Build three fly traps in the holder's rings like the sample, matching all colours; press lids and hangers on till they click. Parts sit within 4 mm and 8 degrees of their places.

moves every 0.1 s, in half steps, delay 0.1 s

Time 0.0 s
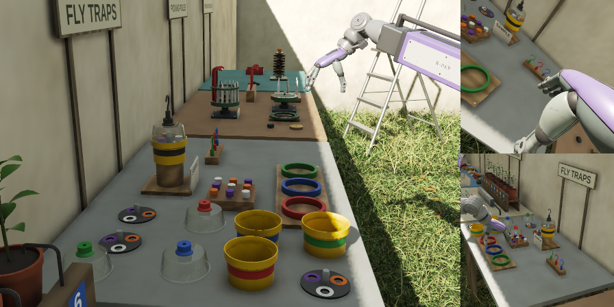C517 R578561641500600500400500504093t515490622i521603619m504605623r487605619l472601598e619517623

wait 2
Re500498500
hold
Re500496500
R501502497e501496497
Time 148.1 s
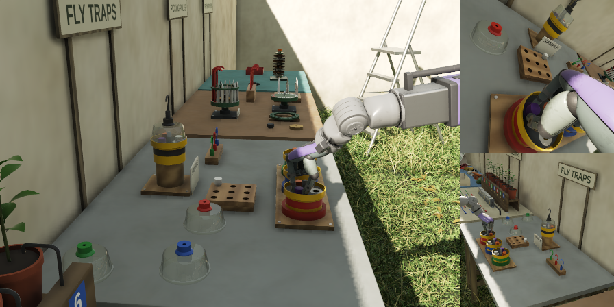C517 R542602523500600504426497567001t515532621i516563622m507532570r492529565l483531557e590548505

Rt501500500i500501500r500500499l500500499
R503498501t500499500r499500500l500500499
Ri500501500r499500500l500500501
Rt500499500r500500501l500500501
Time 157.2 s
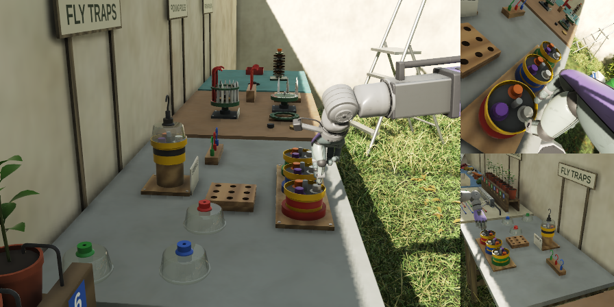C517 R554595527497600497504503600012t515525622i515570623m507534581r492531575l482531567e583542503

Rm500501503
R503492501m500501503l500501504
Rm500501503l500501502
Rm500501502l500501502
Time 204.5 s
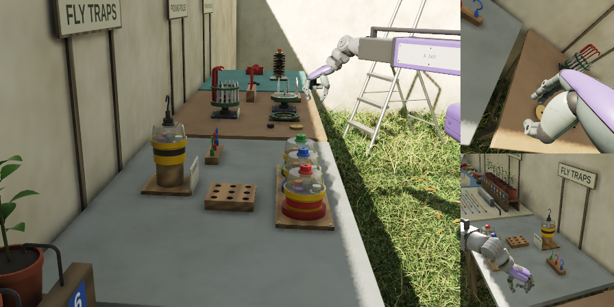C517 R587582721500600500408500540037t515521622i523573623m507573623r491531579l482532570e625532694

B487436499
B487438499
B488441500
B488443500
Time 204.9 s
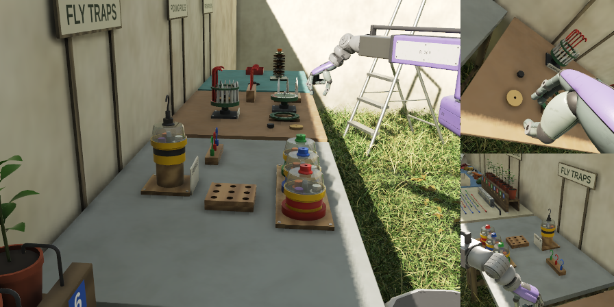C517 R593583746500600500408500540037t515521622i523573623m507573623r491531579l482532570e631532715

R499498498 B489446499
B490450499
B490454499
B491458499
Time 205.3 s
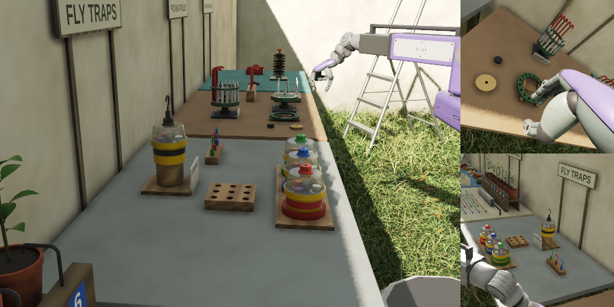C517 R601583772500600500408500540037t515521622i523573623m507573623r491531579l482532570e639532744

B492461500
B493466500
B494470500
B495476500
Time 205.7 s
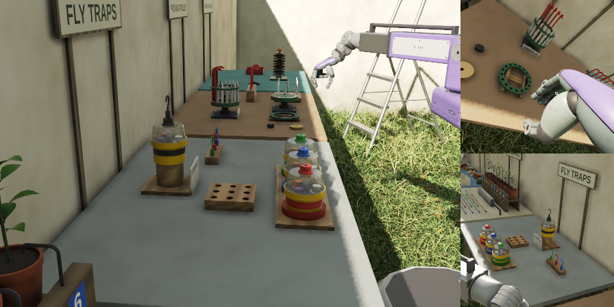C517 R605583789500600500408500540037t515521622i523573623m507573623r491531579l482532570e643532759

B496480500
B497485499
B498490499
hold
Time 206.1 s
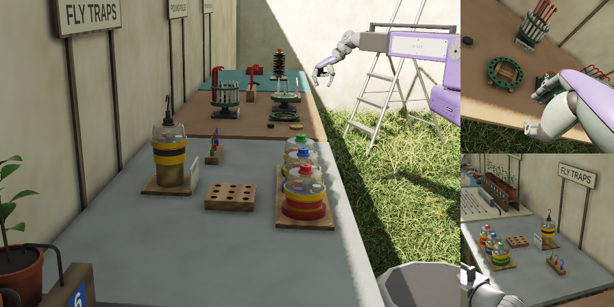C517 R608582797500600500408500540037t515521622i523573623m507573623r491531579l482532570e645532766

hold
hold
hold
R466494476500496500500
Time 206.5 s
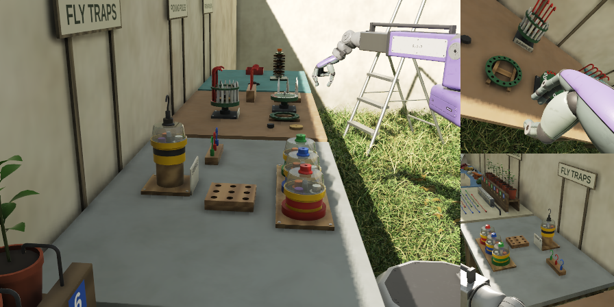C517 R608582797500600500408500540037t515521622i523573623m507573623r491531579l482532570e645532766

R434490449500494500500
R417490425500494500500
R418496414500496500500
R416498402500496500500
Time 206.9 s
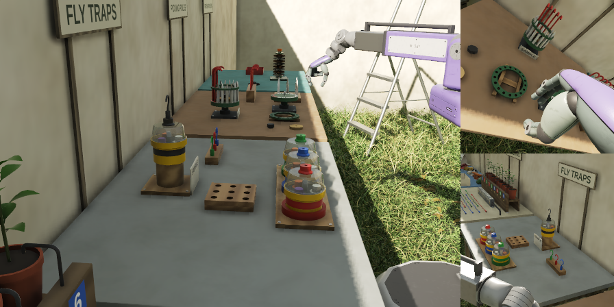C517 R595581786500600500407500537037t515521622i523573623m507573623r491531579l482532570e633531756

R413500394500496500500
R410502391501496502500
R408504390499496503500
R409504394499496503500
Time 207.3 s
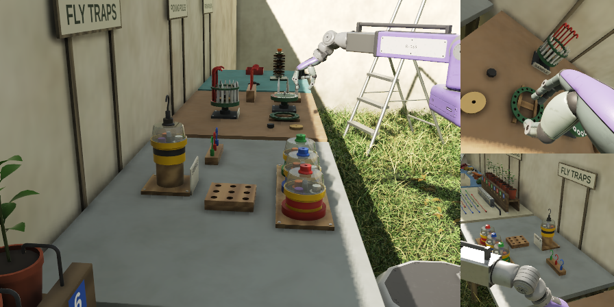C517 R577582765501600500406500535037t515521622i523573623m507573623r491531579l482532570e619531738

R409504394498496501500
R409504394500496500500
R408504392501496502500
R410504391501494502500
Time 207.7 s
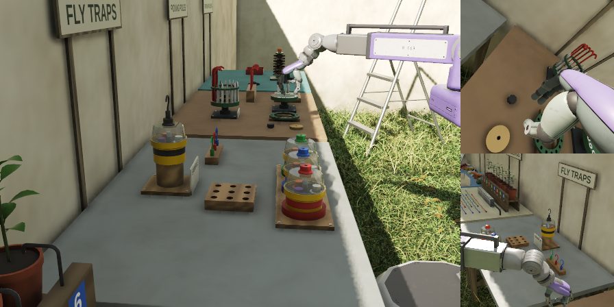C517 R558583744501600500405501532037t515521622i523573623m507573623r491531579l482532570e603532720

R411506393
R409506394498496501500
R408508392498496501500
R411508393498496501500
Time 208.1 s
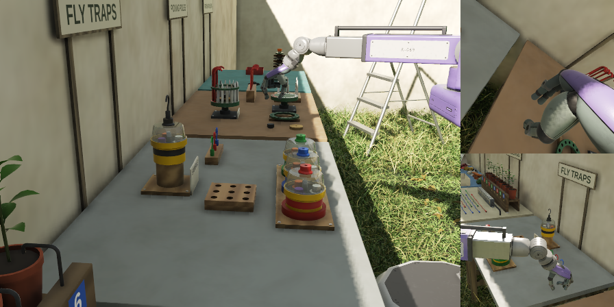C517 R539584722501600500404500529037t515521622i523573623m507573623r491531579l482532570e587533703

R411508393499496503500
R409508396499496503500
R411508395501494502500
R411510393
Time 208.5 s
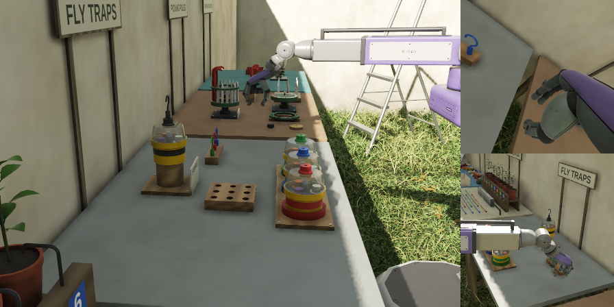C517 R521586700500600500404500527037t515521622i523573623m507573623r491531579l482532570e570535686

R411510395498496501500
R411512395498496501500
R412512397
R416516402501496502500
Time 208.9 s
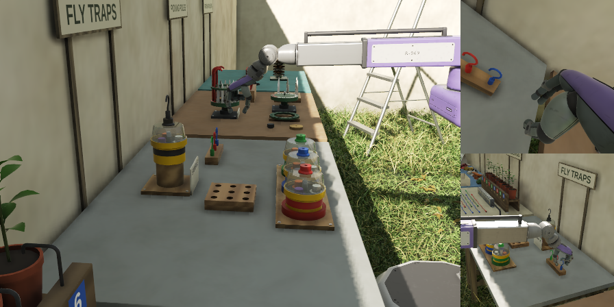C517 R502589679501600500403501524037t515521622i523573623m507573623r491531579l482532570e553538669

R426518413499496503500
R446520436
R467520460498498501500
R487512481
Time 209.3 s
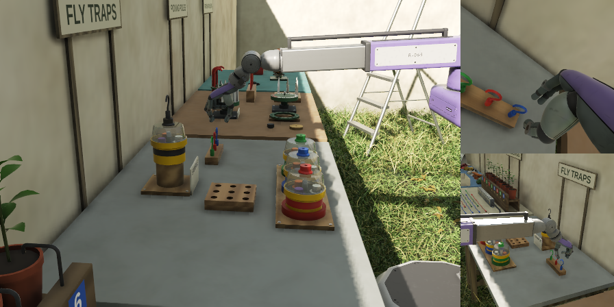C517 R489593664500600500402500522037t515521622i523573623m507573623r491531579l482532570e542541659

hold
hold
hold
hold
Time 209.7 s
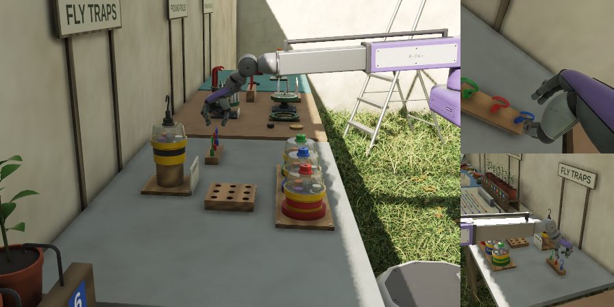C517 R487594661500600500402500522037t515521622i523573623m507573623r491531579l482532570e541542657

hold
hold
R502496506
hold
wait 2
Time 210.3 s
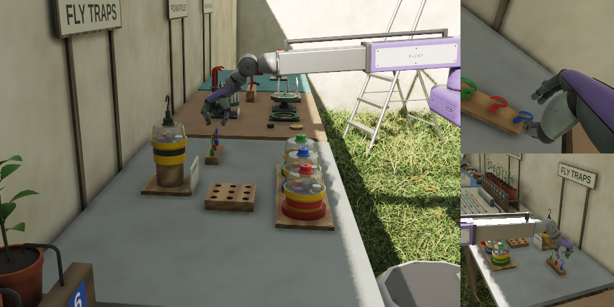C517 R487594662500600500402500522037t515521622i523573623m507573623r491531579l482532570e541542658

R507498502t500501500i500498500m499498500
R512502504t500504500i500496500m499496500
R510520503503500501500t500506499i500497500m500497499r500500499
R505538502t500501500i500499500m500499500
R503546501500500500500i500499500
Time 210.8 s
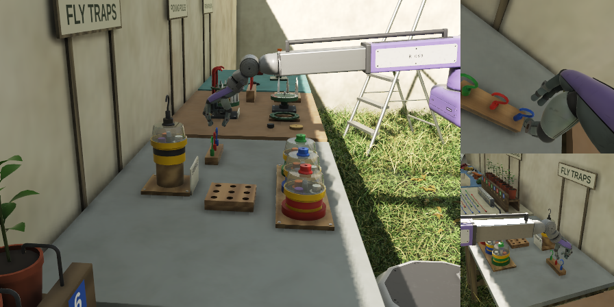C517 R489596662500600500402500522031t515524622i523570623m506570623r491531578l482532570e542544658

R503544501t501507498i500495499m500496499r500499498l500500499
R503538501t500500501i500499500m500499500r500500499l500500501
R503536501t500503500i500498500m500498500
R503532501t501509498i499495499m500495499r500499497l501500498
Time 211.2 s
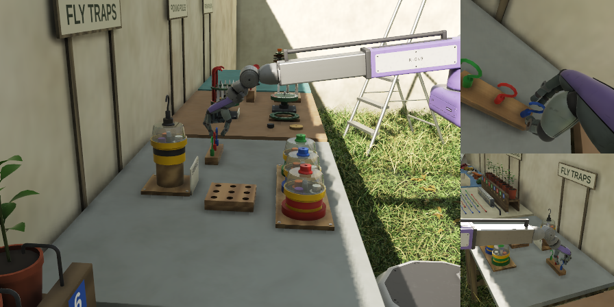C517 R489605662500600500402500522024t516528621i523567623m506568622r491531578l482532569e542551658

R500526500t500499500i500501500m500501500r499500500l500501501
R503514501r500500501
R503504501m500504501r500501501
hold
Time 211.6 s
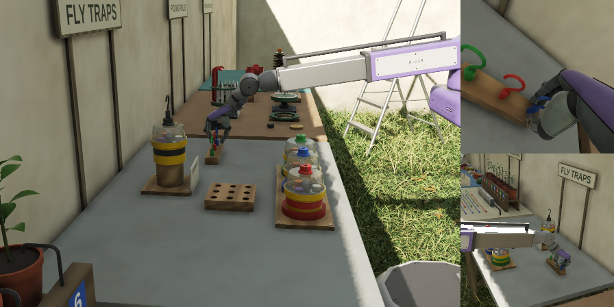C517 R489611662500600500402500522026t515527621i523568623m506569622r491531578l482532570e542557658

hold
Rt500503500i500498500m500497500
Rt500505500i500497500m500495500
Ri500496500
Rt500504500i500496500m500495500
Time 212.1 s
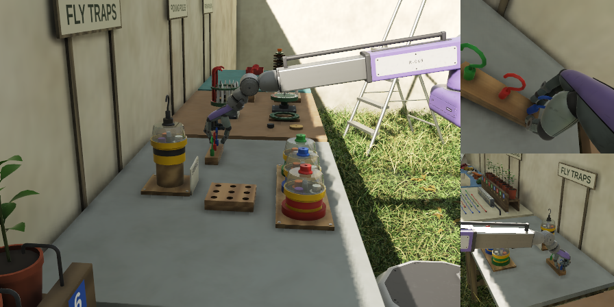C517 R489611662500600500402500522021t515530622i523566623m506566623r491532578l482533570e542556658

Rt500503500i500496500m500495500
Rt500503500i500496500m500495500
Rt500503500i500496499m500495500
Rt500503500i500496499m500495500
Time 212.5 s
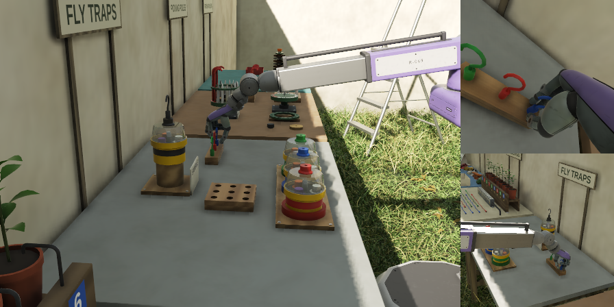C517 R489611662500600500402500522012t515533622i523561623m506560623r491532578l482533570e542557658

Rt500503500m500495500
Rt499503500i501500500m500495500
Rt499499500m500500499
Rm500501499
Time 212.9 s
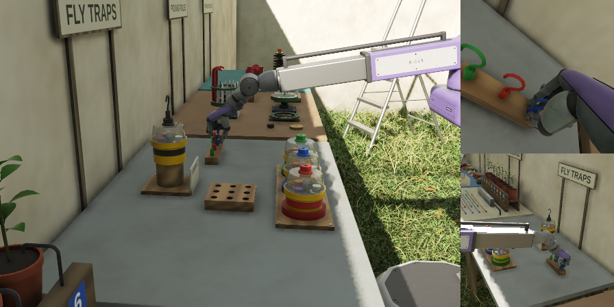C517 R489611662500600500402500522009t515534622i524559622m506557624r491532578l482533570e542556658

hold
Ri499500500
Rt501505499i499503501m500498500r500499499l501500500
Rt501509497i499501500m500496498r500499496l501499497
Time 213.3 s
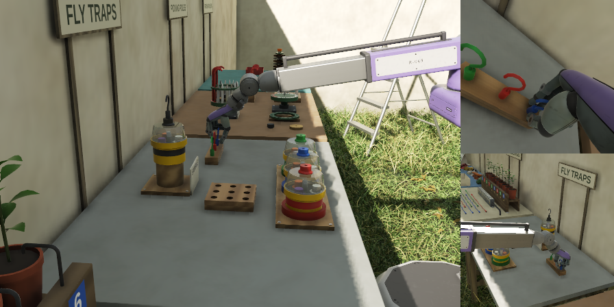C517 R489611662500600500402500522011t515533622i524560622m506558623r491532578l482533570e542557658

R503484501t501507498m500497499l502499496
R503462501m500496499r500499496
R506436494t500504499i500498500m499496499r500499496l501499496
R514416480t500506499i500497500m499495498r500499496l501499496
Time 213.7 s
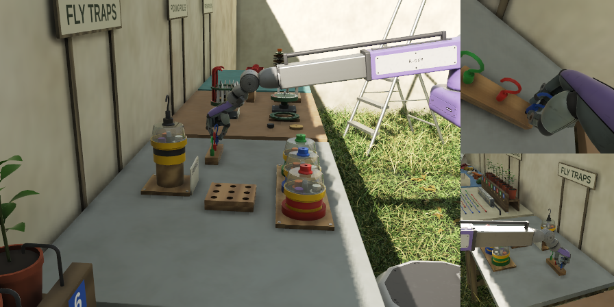C517 R489606662500600500402500522007t516537621i523562622m507557623r491531575l483531566e542554658

R529406454t500507498r500499496
R547410427i499496499m500496498r500499496l501500496
R561424407t499508497i499495499m500496498r500499496l501500496
R569436394t500509497m500495498r500499496
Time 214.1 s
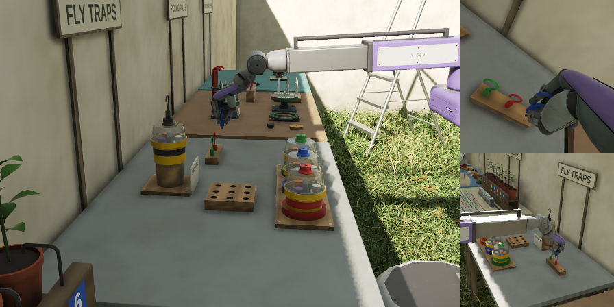C517 R496589651500600500402500522005t516538621i524561623m506555622r492529570l483531561e547539650

R572448389t500509496i499494498r500499496l501500497
R573458386t500511496i499493498m500494498r500500496
R573462386r500500496
R575468386497502499500
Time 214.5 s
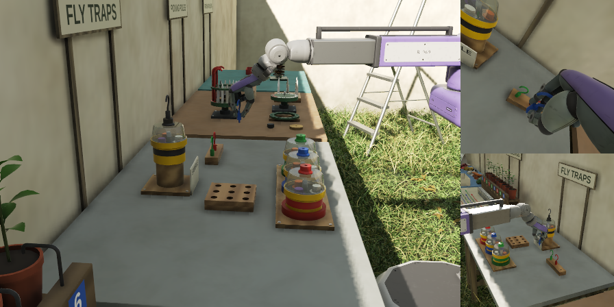C517 R512578625499600501402499522004t515538621i524561622m506555622r492529566l484530557e565528626

R575470386
R575474386
R576478381
R576482381
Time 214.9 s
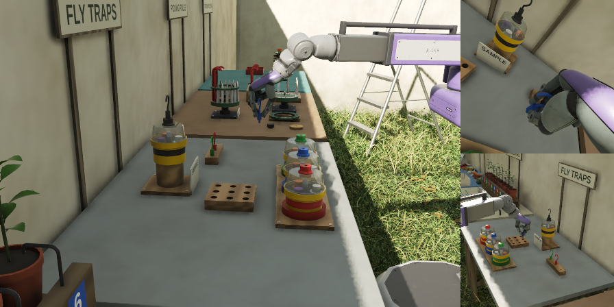C517 R527573602500600500403500523004t515538621i524561622m506555622r492528565l484530557e579524607

R576484383
R576488383
R573492386
R569498394499500498500
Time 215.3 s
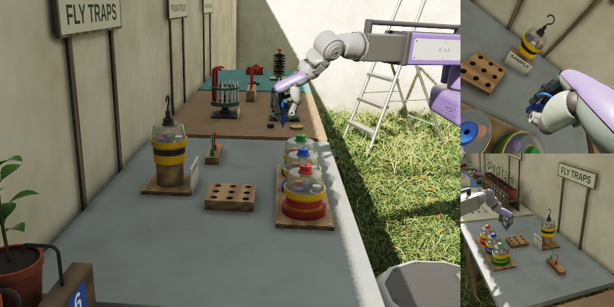C517 R540571580499600500403499523004t515538621i524561622m506555622r492528565l484530557e589522592

R556506415
R541516440
R523516469500500500500
Rt499509497i499494499m500495498r500500497
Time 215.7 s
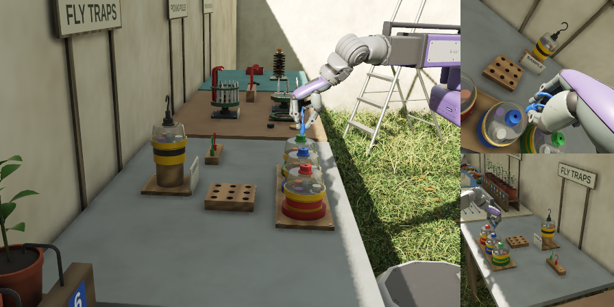C517 R551573564500600501403500523004t515538621i524561622m506555622r492528565l484530557e599524576

R502500499t499506498i499495499m500496499
hold
Rt499507497
R501500502i499497499
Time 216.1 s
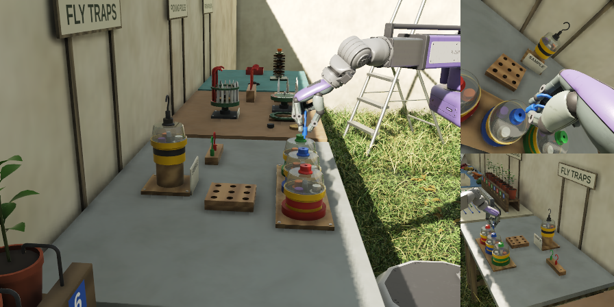C517 R551574564500600500403500523005t515537622i524560622m506554623r492528565l484530557e599524575

R501514504496496501500
R499530504495492504500
R499536504
R501532502
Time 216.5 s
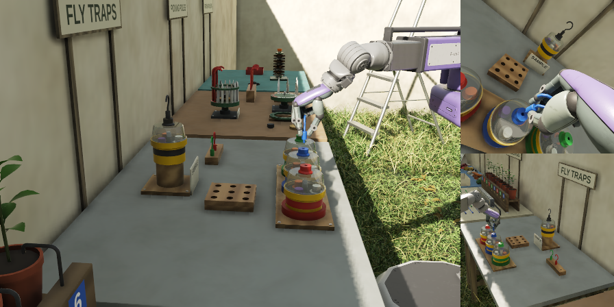C517 R550579564498600498402499520005t515537621i523560622m506554623r492528565l484530557e600529577

R503526501
R503520501
R501510502
hold
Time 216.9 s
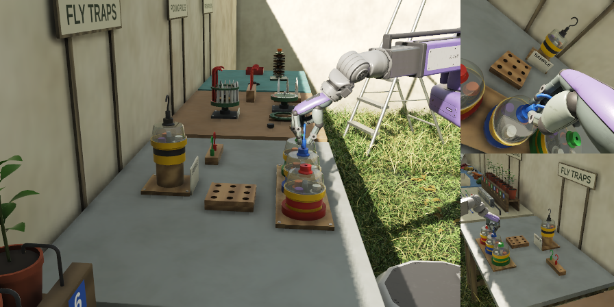C517 R551583564498600498402499520005t515537621i523560622m506554623r492528565l484530557e600532577

hold
hold
Rt500504499i500498500m500498499r500500499l500501500
Rt500499500i500499500m500499500r500500501l499500500
Ri500501500m500501500r499500500l500500501
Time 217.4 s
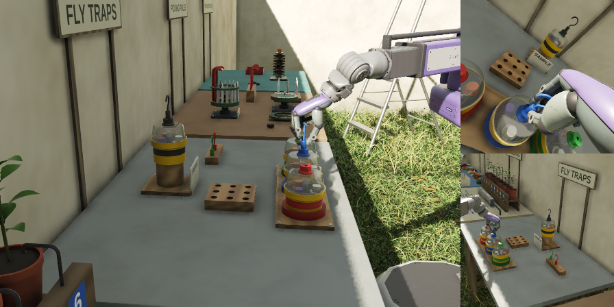C517 R550583564498600498402499520005t515537622i524560622m506554623r492528564l483531556e600533577

Rr499500500l501500500
Rt500499500i500502501m500502500r500500499l501500500
Rm500502500
Rt500495500i500505500m500506500r501500500l500500501
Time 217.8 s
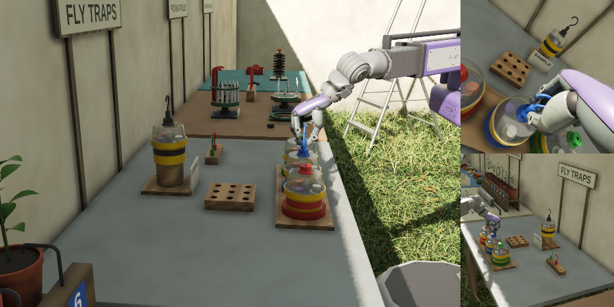C517 R550583564498600498402499520009t515535622i524562623m506556623r492528565l483531556e600533577

Rt500492500i500508500m500514499r500501506l500500506
Rt500491500i500508500m500514500l500499507
Rt500494500i500504500m500508500l499501507
Rr499502505l500501504
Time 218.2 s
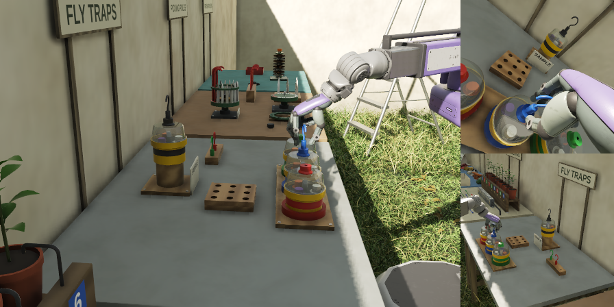C517 R550583564498600498402499520028t515526622i524570623m506570623r492529571l483530562e600533577

Rr499502505l500501503
Rl500501502
Rr500501503l500501502
Rr500500503l500501506
Rr500500502l500501505
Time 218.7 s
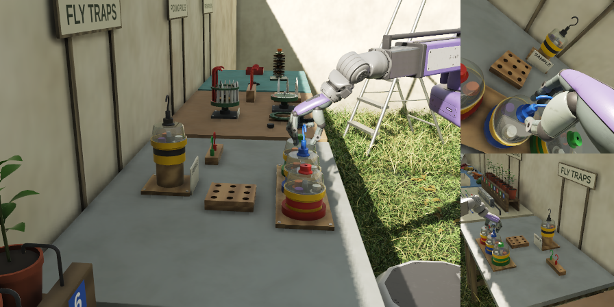C517 R550583564498600498402499520029t515525622i524570623m506570623r491531576l482532566e600533577

hold
R503496501
R503484501499500498500
R500472500501500497500
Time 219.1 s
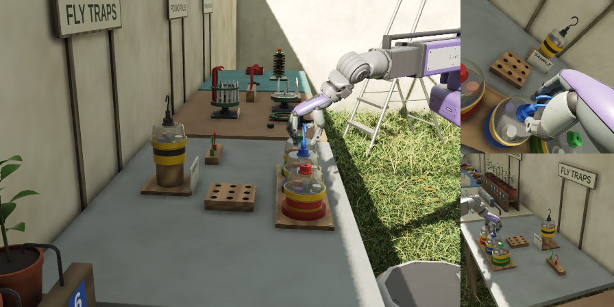C517 R550583564498600498402499520029t515525622i524570623m506570623r491531578l482532570e600533577

R494458496
R490454489504500499500
R487464486
R485480486
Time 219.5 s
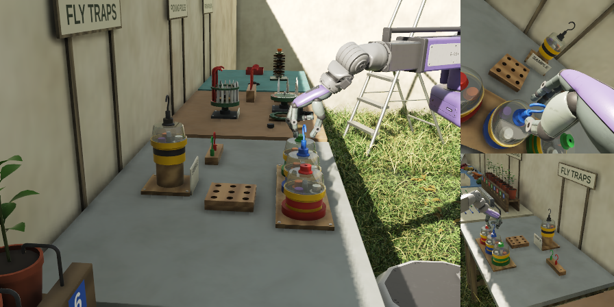C517 R549575562500600500402500520029t515525622i524570623m506570623r491531578l482532570e598525574

R485492494
R487496500
hold
R501498502
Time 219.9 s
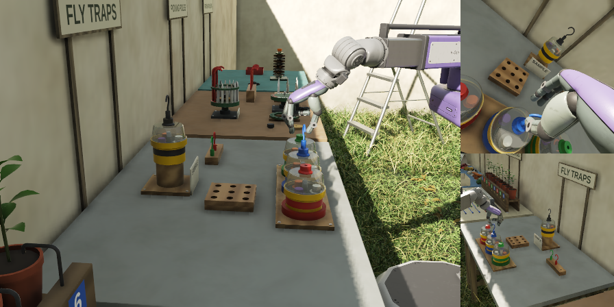C517 R546574561500600500402500520029t515525622i524570623m506570623r491531578l482532570e595524573

R513500508
R522506514
R523524518
R518542517
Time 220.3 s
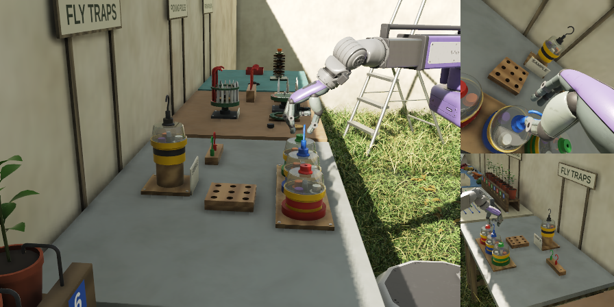C517 R549575562500600500402500520029t515525622i524570623m506570623r491531578l482532570e598526575

R511544513
R506532506
R503518501
hold
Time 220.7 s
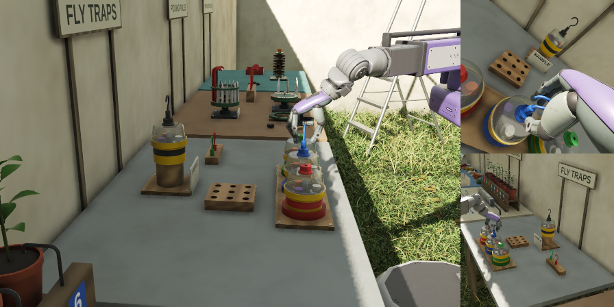C517 R551582564500600500402500520029t515525622i524570623m506570623r491531578l482532570e599532577

R501498502
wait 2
R503498501t500497500i500503500m500503500
Rt500493500i500506500m500507500
R504500501t500490500i500509500m500510500
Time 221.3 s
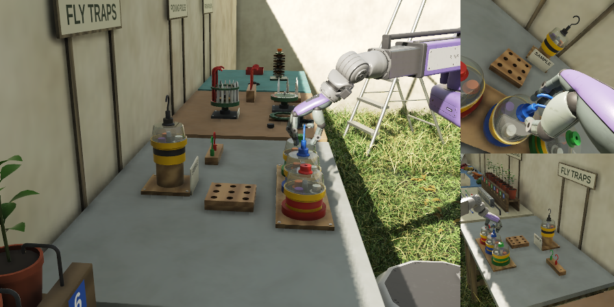C517 R551583564500600500402500520032t515524622i524571623m506571623r491531578l482532570e600533577

R506500500t500489500i500511500m500511500
R508502499t500489500i500511500m500511500
R506502500t500488500i500511499m500511500
R506502500i500508499m500508500
